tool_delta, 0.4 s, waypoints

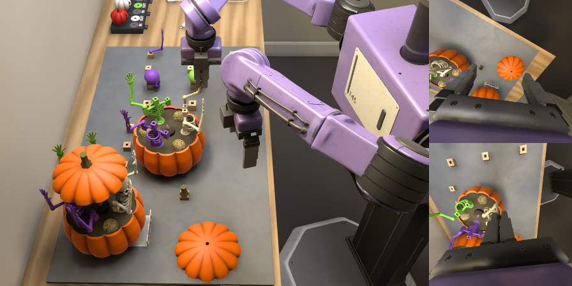R -46 839 919, -2 100 2, 100 2 3, 7. L 47 808 682, 0 100 0, 25 0 -97, 94. Base. Camera 1100, -1 76 65, 100 2 0

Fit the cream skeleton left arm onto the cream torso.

R498499503500500500499 B500500500
